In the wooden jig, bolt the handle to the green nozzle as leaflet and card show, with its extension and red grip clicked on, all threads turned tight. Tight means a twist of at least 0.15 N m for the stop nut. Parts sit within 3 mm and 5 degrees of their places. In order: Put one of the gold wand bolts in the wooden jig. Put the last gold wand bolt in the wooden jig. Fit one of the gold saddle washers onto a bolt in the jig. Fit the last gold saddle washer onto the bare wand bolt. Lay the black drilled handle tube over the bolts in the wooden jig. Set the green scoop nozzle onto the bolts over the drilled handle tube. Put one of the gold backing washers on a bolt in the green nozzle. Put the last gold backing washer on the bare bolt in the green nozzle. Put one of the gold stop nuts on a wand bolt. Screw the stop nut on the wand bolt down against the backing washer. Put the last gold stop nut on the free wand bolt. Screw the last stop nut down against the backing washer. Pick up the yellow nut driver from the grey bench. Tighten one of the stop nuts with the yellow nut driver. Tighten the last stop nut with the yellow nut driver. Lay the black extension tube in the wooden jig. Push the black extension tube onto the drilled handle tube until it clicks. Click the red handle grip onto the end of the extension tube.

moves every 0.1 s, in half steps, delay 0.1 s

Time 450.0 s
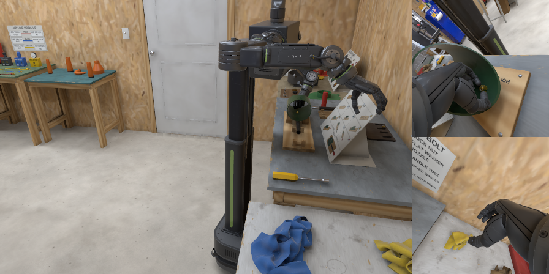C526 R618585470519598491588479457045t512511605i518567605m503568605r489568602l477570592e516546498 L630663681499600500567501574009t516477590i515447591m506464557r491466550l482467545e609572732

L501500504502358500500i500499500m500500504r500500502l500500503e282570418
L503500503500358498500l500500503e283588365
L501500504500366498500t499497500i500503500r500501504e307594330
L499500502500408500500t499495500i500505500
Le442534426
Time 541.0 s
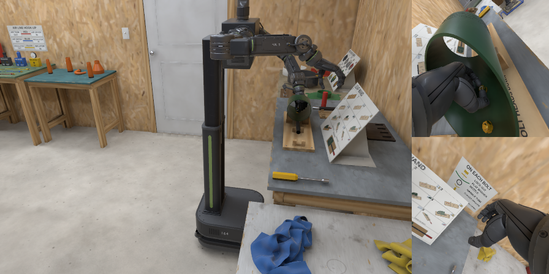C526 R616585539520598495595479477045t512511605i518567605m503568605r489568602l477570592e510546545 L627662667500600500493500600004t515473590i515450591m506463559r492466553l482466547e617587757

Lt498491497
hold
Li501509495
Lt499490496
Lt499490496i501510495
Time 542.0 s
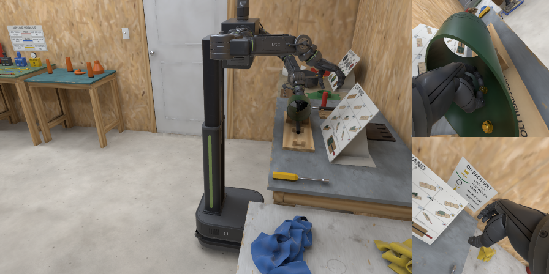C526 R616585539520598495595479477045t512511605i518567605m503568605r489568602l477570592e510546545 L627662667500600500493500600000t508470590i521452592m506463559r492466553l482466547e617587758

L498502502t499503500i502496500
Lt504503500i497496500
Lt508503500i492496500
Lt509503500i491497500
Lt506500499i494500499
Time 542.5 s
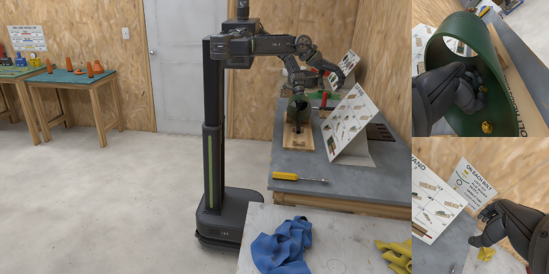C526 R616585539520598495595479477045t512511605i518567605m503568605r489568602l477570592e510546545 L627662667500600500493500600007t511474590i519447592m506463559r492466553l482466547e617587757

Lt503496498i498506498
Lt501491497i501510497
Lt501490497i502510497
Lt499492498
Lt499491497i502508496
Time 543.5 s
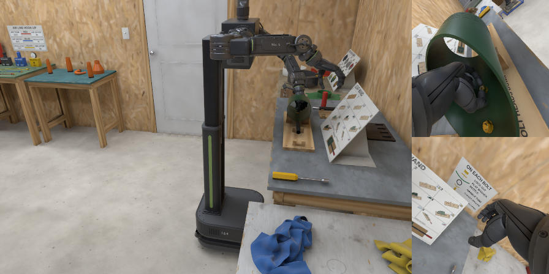C526 R616585539520598495595479477045t512511605i518567605m503568605r489568602l477570592e510546545 L627662667500600500493500600003t512472590i518450592m506463559r492466553l482466547e617587758

Lt500489496
hold
Lt498500500i502500500
Lt496503500i503498500
Lt497503500i502497500
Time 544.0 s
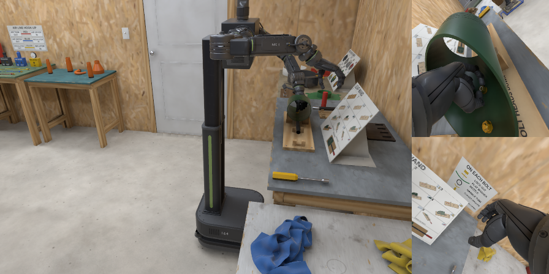C526 R616585539520598495595479477045t512511605i518567605m503568605r489568602l477570592e510546545 L627662667500600500493500600000t507470590i523452592m506463559r492466553l482466547e617587758

Lt502504500i499495500
Lt507503500i494495500
Lt510503500i491496500
Lt508501500i493499500
Lt504498499i496504499
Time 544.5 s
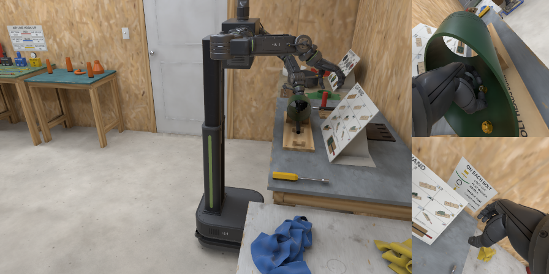C526 R616585539520598495595479477045t512511605i518567605m503568605r489568602l477570592e510546545 L627662667500600500493500600008t513475590i517446592m506463559r492466553l482466547e617587757

Lt502493498i500509498
Lt500490497i501511497
Lt499492498
Lt498492497
Lt498491497i502508496
Li502509495
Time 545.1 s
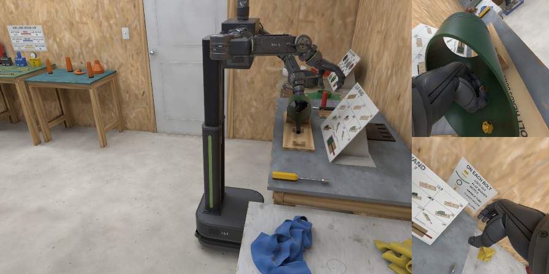C526 R616585539520598495595479477045t512511605i518567605m503568605r489568602l477570592e510546545 L627662667500600500493500600003t515472590i515450592m506463559r492466553l482466547e617587757

Lt498491496i503509495
hold
Lt498490496
Li500509496
hold
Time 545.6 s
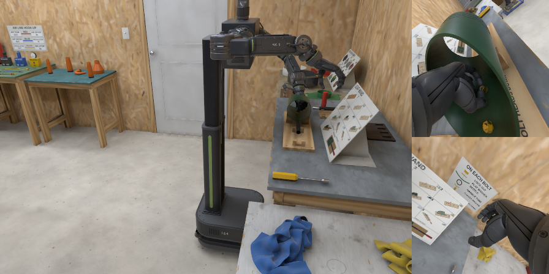C526 R616585539520598495595479477045t512511605i518567605m503568605r489568602l477570592e510546545 L627662667500600500493500600002t511471590i519451592m506463559r492466553l482466547e617587757

Lt497499500i503502500
Lt495501500i504499500
Lt496502500i504497500
Lt500503500i501496500
L498500502t505504500i496495500
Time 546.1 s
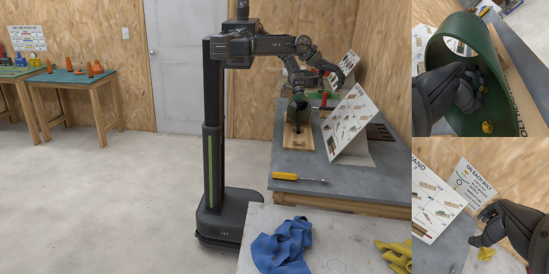C526 R616585539520598495595479477045t512511605i518567605m503568605r489568602l477570592e510546545 L627662667500600500493500600002t506471590i524451592m506463559r492466553l482466547e617587757

Lt509503500i492496500
Lt509502500i492497500
Lt506499499i495502499
Lt502495498i498507498
Lt501491497i501511497
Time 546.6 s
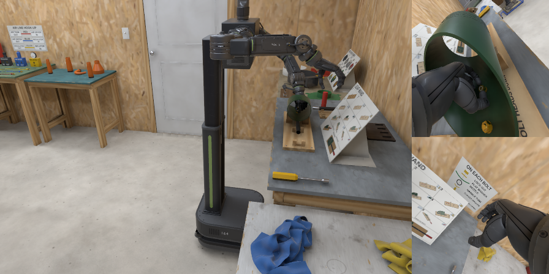C526 R616585539520598495595479477045t512511605i518567605m503568605r489568602l477570592e510546545 L627662667500600500493500600008t515475590i516446592m506463559r492466553l482466547e617587757

Lt499491498i502510497
hold
Lt498491497
Lt498491496
Lt498490496
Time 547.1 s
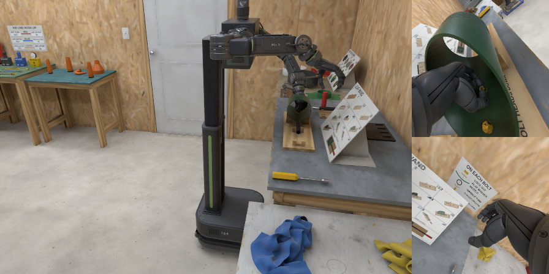C526 R616585539520598495595479477045t512511605i518567605m503568605r489568602l477570592e510546545 L627662667500600500493500600004t514473591i516450592m506463559r492466553l482466547e617587757

Li502509495
Lt499490496
Lt500489496
Lt501490497i500509496
Lt497498500i502502500
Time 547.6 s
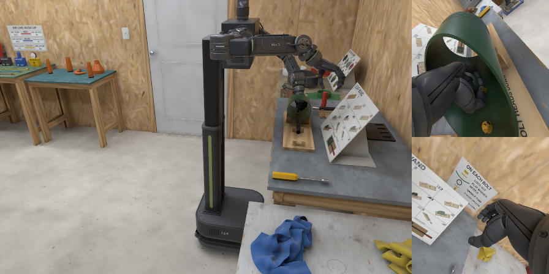C526 R616585539520598495595479477045t512511605i518567605m503568605r489568602l477570592e510546545 L627662667500600500493500600001t510471590i520452592m506463559r492466553l482466547e617587757

Lt496501500i503499500
Lt496503500i503497500
Lt498503500i501496500
Lt503503500i497495500
Lt508503500i493496500
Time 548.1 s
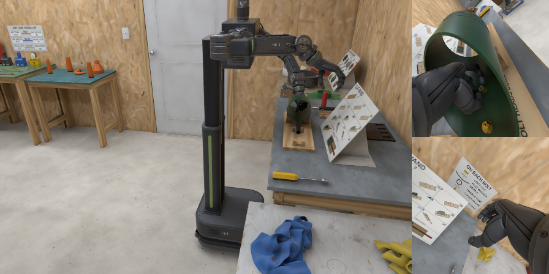C526 R616585539520598495595479477045t512511605i518567605m503568605r489568602l477570592e510546545 L627663667500600500493500600003t505472590i524450592m506463559r492466553l482466547e617587757

Lt510503500i491497500
Lt507501499i494500499
Lt504497499i498504499
Lt501492498i501509498
Lt501490497i502511497
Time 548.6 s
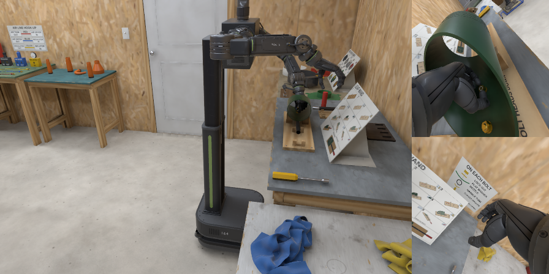C526 R616585539520598495595479477045t512511605i518567605m503568605r489568602l477570592e510546545 L627662667500600500493500600007t515474590i515447591m506463559r492466553l482466547e617587757

Lt498491497
hold
hold
Lt499491496
Lt499490496i502509495
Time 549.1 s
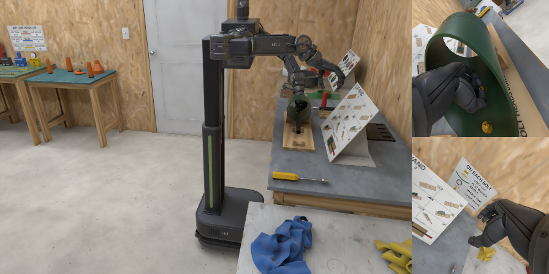C526 R616585539520598495595479477045t512511605i518567605m503568605r489568602l477570592e510546545 L627662667500600500493500600004t513473590i516450592m506463559r492466553l482466547e617587757

Lt499490496i502509496
Lt499490496i501509496
Lt501490497i499509496
Lt501490497
Lt497499500i502500500
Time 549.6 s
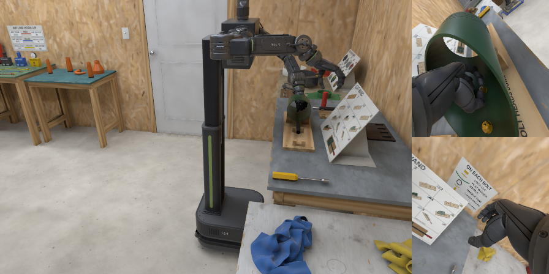C526 R616585539520598495595479477045t512511605i518567605m503568605r489568602l477570592e510546545 L627662667500600500493500600001t510471590i521452592m506463559r492466553l482466547e617587757

Lt496502500i503497500
hold
Lt501504499i500495500
Lt506504500i495495500
Lt509503500i491496500
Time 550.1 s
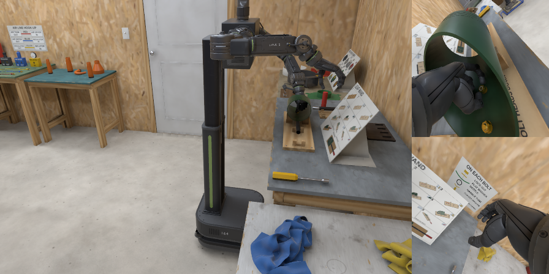C526 R616585539520598495595479477045t512511605i518567605m503568605r489568602l477570592e510546545 L627663667500600500493500600003t506472590i524450592m506463559r492466553l482466547e617587757

Lt508501500i492498500
Lt505498499i496503499
Lt502494498i499508498
Lt501491497i501511497
Lt499491497
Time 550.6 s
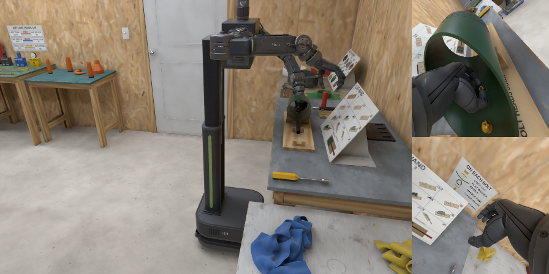C526 R616585539520598495595479477045t512511605i518567605m503568605r489568602l477570592e510546545 L627662667500600500493500600005t516473589i515449591m506463559r492466553l482466547e617587757

hold
Lt498491497i502508496
Lt498491496
Lt498490496i502509496
Li502509496
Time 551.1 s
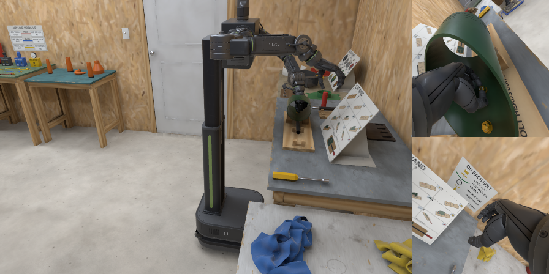C526 R616585539520598495595479477045t512511605i518567605m503568605r489568602l477570592e510546545 L627662667500600500493500600004t513473590i516450592m506463559r492466553l482466547e617587757

Lt499490496
Lt500490496
Li500508496
Lt497498500i503501500
Lt495501500i504499500
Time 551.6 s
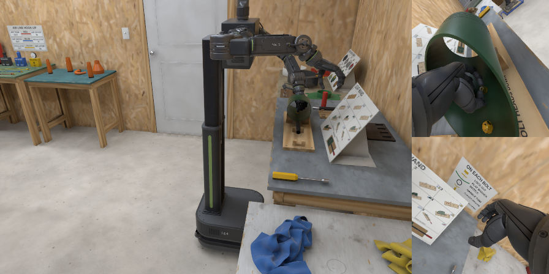C526 R616585539520598495595479477045t512511605i518567605m503568605r489568602l477570592e510546545 L627662667500600500493500600001t510471590i520452592m506463559r492466553l482466547e617587757

Lt495502500i503497500
Lt499503500i502496500
Lt504503500i497495500
Lt509503500i493496500
Lt509503500i491497500
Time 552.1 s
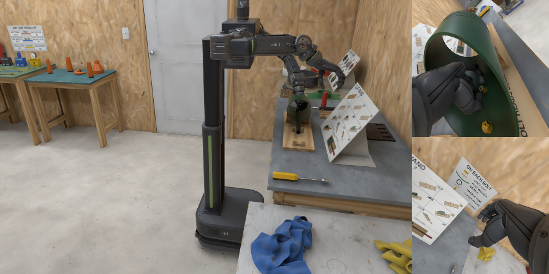C526 R616585539520598495595479477045t512511605i518567605m503568605r489568602l477570592e510546545 L627663667500600500493500600005t507473590i523449591m506463559r492466553l482466547e617587757

Lt506500499i494501499
Lt503496498i498506498
Lt501491497i501510497
Lt501490497i502510497
Lt499491498
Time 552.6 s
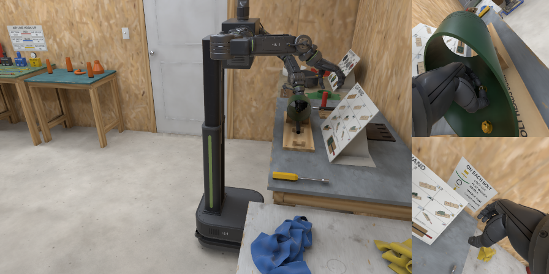C526 R616585539520598495595479477045t512511605i518567605m503568605r489568602l477570592e510546545 L627662667500600500493500600004t515473589i515450590m506463559r492466553l482466547e617587757

hold
Lt498491496
Lt498491496i502509496
Lt498490496
hold
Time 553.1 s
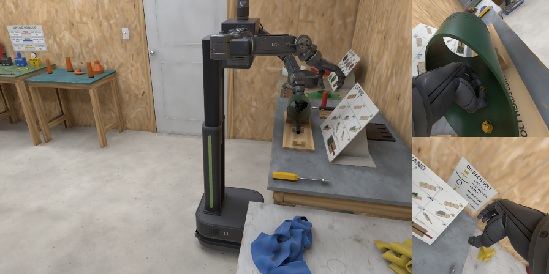C526 R616585539520598495595479477045t512511605i518567605m503568605r489568602l477570592e510546545 L627662667500600500493500600004t513472590i517450592m506463559r492466553l482466547e617587757

Li500509496
Lt501490496i500509496
hold
Lt497500500i503500500
Lt495502500i503497500
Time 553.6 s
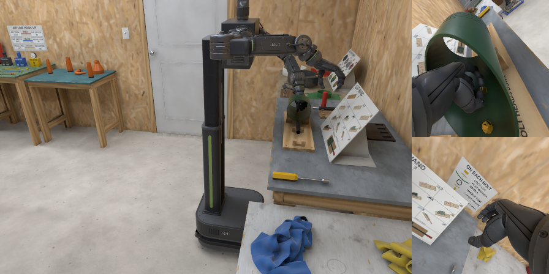C526 R616585539520598495595479477045t512511605i518567605m503568605r489568602l477570592e510546545 L627662667500600500493500600000t509471590i522453591m506463559r492466553l482466547e617587757

Lt497503500
Lt502503500i499495500
Lt507503500i494495500
Lt510503500i491496500
Lt508501500i493499500
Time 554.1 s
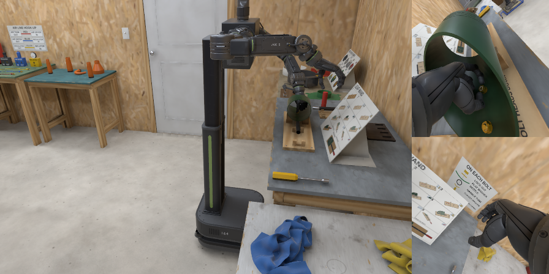C526 R616585539520598495595479477045t512511605i518567605m503568605r489568602l477570592e510546545 L627663667500600500493500600006t508474590i522448591m506463559r492466553l482466547e617587757

Lt504498499i497504499
Lt501493498i500508498
Lt500490497i501511497
Lt498491497
hold
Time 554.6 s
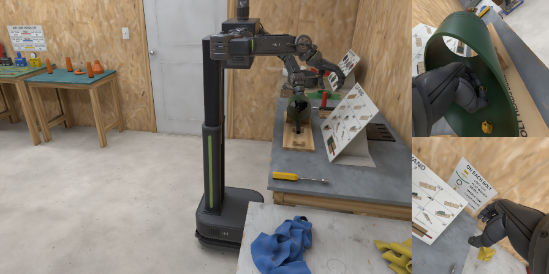C526 R616585539520598495595479477045t512511605i518567605m503568605r489568602l477570592e510546545 L627662667500600500493500600004t516473590i515450591m506463559r492466553l482466547e617587757

Li502508496
Lt498491496i502509496
Lt498490496i503509496
hold
Lt499489496
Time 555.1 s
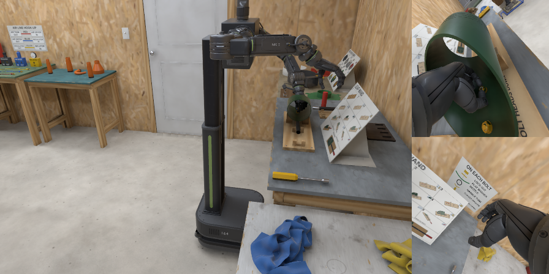C526 R616585539520598495595479477045t512511605i518567605m503568605r489568602l477570592e510546545 L627662667500600500493500600004t513473591i517450592m506463559r492466553l482466547e617587757

Li500509495
Li499509496
Lt498499500i503501500
Lt496502500i503498500
Li503497500
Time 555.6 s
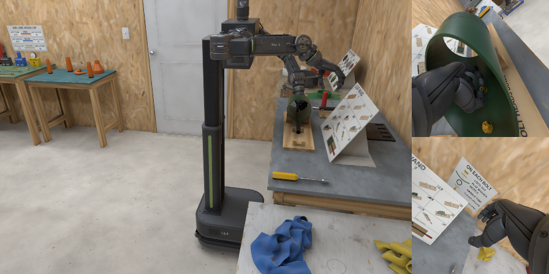C526 R616585539520598495595479477045t512511605i518567605m503568605r489568602l477570592e510546545 L627662667500600500493500600000t509471591i522453592m506463559r492466553l482466547e617587757

L498502502t499503499i500495500
Lt505503499i496495500
Lt509503500i492496500
Lt509502500i492497500
Lt506499500i495502500
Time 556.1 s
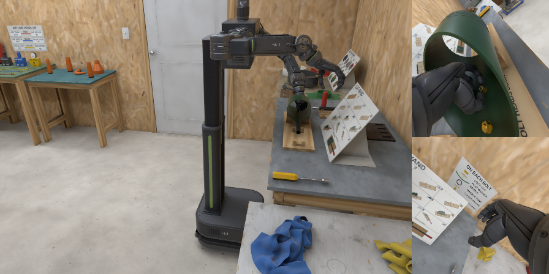C526 R616585539520598495595479477045t512511605i518567605m503568605r489568602l477570592e510546545 L627663667500600500493500600007t510474590i520447592m506463559r492466553l482466547e617587757

Lt502495498i499507498
Lt501491497i501511497
Lt499491497i502510496
hold
Lt498491497
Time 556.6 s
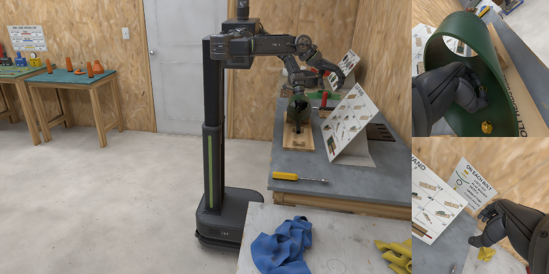C526 R616585539520598495595479477045t512511605i518567605m503568605r489568602l477570592e510546545 L627662667500600500493500600004t516473590i515450591m506463559r492466553l482466547e617587757

hold
Lt498490497
Lt498490496i502509495
Li502509496
Lt499489496i501510496
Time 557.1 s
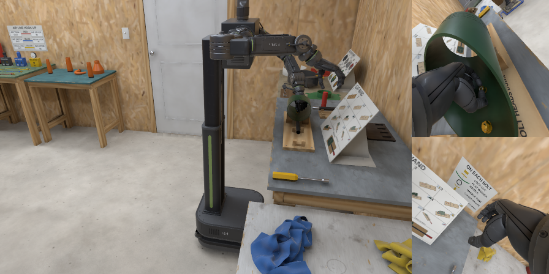C526 R616585539520598495595479477045t512511605i518567605m503568605r489568602l477570592e510546545 L627662667500600500493500600003t512472590i517450592m506463559r492466553l482466547e617587757

hold
Lt498498500i502502499
Lt497500500i504499499
Lt496502499i505497499
Lt498503500i502496500
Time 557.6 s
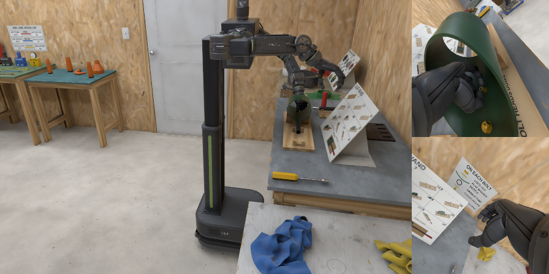C526 R616585539520598495595479477045t512511605i518567605m503568605r489568602l477570592e510546545 L627662667500600500493500600000t508470590i522453591m506463559r492466553l482466547e617587757

Lt503504500i498496500
Lt508503500i493496500
Lt510503500i491497500
Lt507500500i493500500
Lt503497499i497505499
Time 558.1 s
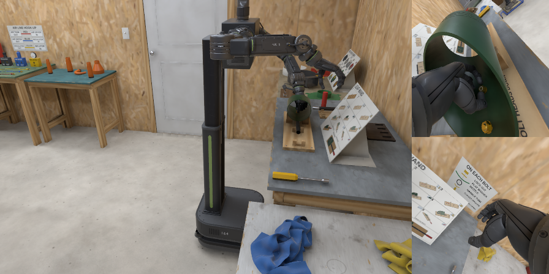C526 R616585539520598495595479477045t512511605i518567605m503568605r489568602l477570592e510546545 L627663667500600500493500600008t512475590i518446591m506463559r492466553l482466547e617587757

Lt501492498i501509498
Lt501490497i502510497
Lt499491497
Li501508496
Lt498491497
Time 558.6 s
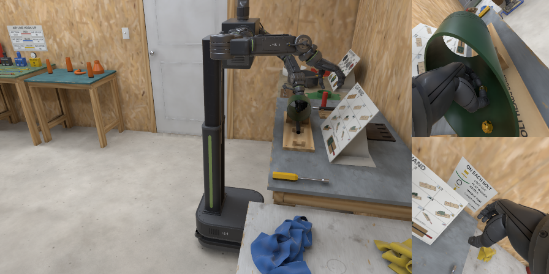C526 R616585539520598495595479477045t512511605i518567605m503568605r489568602l477570592e510546545 L627662667500600500493500600004t515472590i516450592m506463559r492466553l482466547e617587757

Lt498491497i502509496
Lt498491497
Lt498490496
Lt498490496i501509496
Li501509496
Lt500490496i500509496
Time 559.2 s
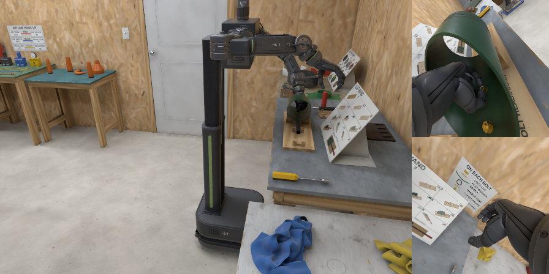C526 R616585539520598495595479477045t512511605i518567605m503568605r489568602l477570592e510546545 L627662667500600500493500600002t511471591i518451592m506463559r492466553l482466547e617587757

Lt496499499i503501499
Lt495502499i504498499
Li504497500
Lt501504500i500495500
Lt506503500i494495500
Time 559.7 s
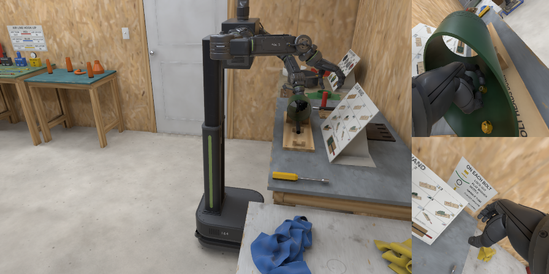C526 R616585539520598495595479477045t512511605i518567605m503568605r489568602l477570592e510546545 L627663667500600500493500600002t505472589i524451591m506463559r492466553l482466547e617587757

Lt510503500i491496500
Lt509501500i493499500
Lt505499500i496503500
Lt502494498i500508498
Lt500490497i501511497
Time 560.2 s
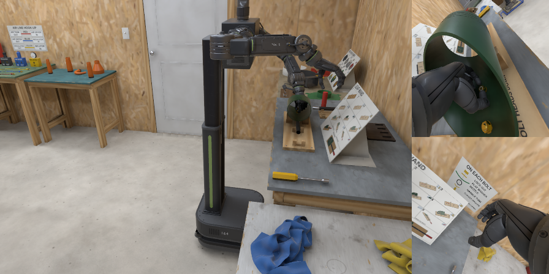C526 R616585539520598495595479477045t512511605i518567605m503568605r489568602l477570592e510546545 L627663667500600500493500600007t515475590i515447591m506463559r492466553l482466547e617587757

Lt499491498
Li501508497
Lt499491497
Lt498491496i502509496
Lt498490496i503509496
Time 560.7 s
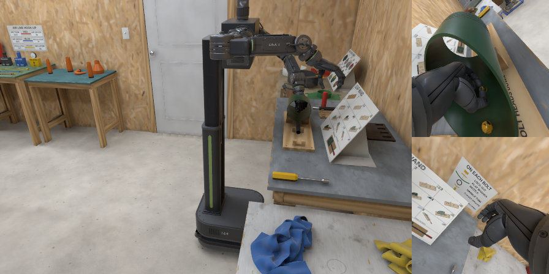C526 R616585539520598495595479477045t512511605i518567605m503568605r489568602l477570592e510546545 L627662667500600500493500600004t515473591i515450592m506463559r492466553l482466547e617587757

Lt498490496
Lt499489496
Lt500490496i500509496
Lt501490496
Lt497498499i502501499
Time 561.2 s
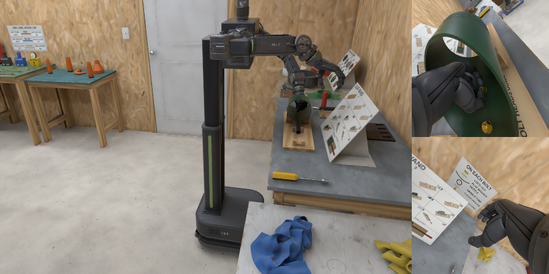C526 R616585539520598495595479477045t512511605i518567605m503568605r489568602l477570592e510546545 L627662667500600500493500600001t510471590i520452592m506463559r492466553l482466547e617587757

Lt496501499i503498499
Lt495502500i503497500
Lt499503500i502496500
Lt504503500i497495500
Lt509503500i493496500
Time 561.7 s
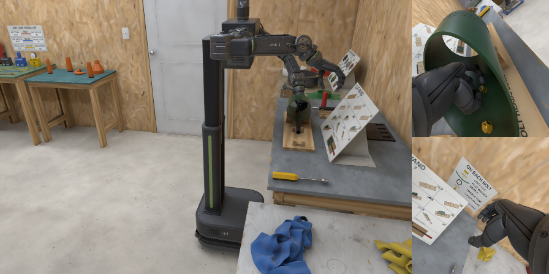C526 R616585539520598495595479477045t512511605i518567605m503568605r489568602l477570592e510546545 L627663667500600500493500600003t505472590i524450591m506463559r492466553l482466547e617587757

Lt509503500i491497500
Lt506500500i494501500
Lt503496499i498505499
Lt501491498i501510498
Lt501490497i502510497
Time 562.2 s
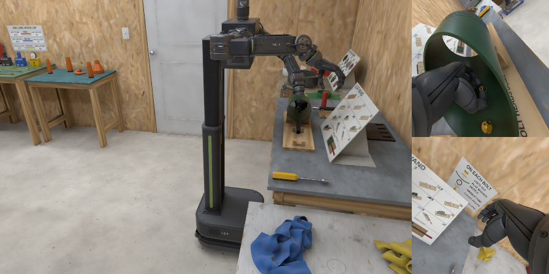C526 R616585539520598495595479477045t512511605i518567605m503568605r489568602l477570592e510546545 L627663667500600500493500600006t515474590i515448591m506463559r492466553l482466547e617587757

Lt499491497
hold
hold
Lt499491496
Li501509496
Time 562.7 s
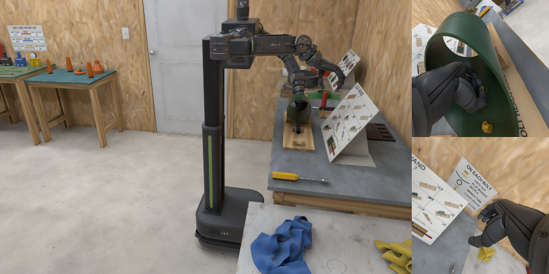C526 R616585539520598495595479477045t512511605i518567605m503568605r489568602l477570592e510546545 L627662667500600500493500600004t514473591i517450592m506463559r492466553l482466547e617587757

Lt499491496
hold
hold
hold
Lt499501499i501499499
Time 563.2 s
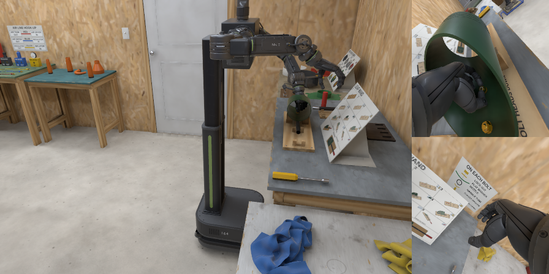C526 R616585539520598495595479477045t512511605i518567605m503568605r489568602l477570592e510546545 L627662667500600500493500600003t512472591i518451592m506463559r492466553l482466547e617587757

Lt499502499i502496499
Lt499503499i501496499
Lt501502500i499496500
Lt504502500i497498500
Lt505501500i496499500
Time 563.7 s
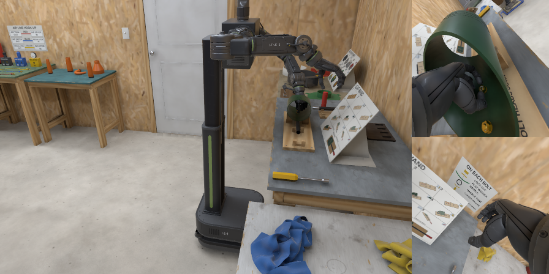C526 R616585539520598495595479477045t512511605i518567605m503568605r489568602l477570592e510546545 L627663667500600500493500600007t511474590i519447591m506463559r492466553l482466547e617587757

Lt504500500i497501500
Lt502497499i499504499
Lt501493498i501509498
Lt500490497i501511497
Lt498492498i501508498
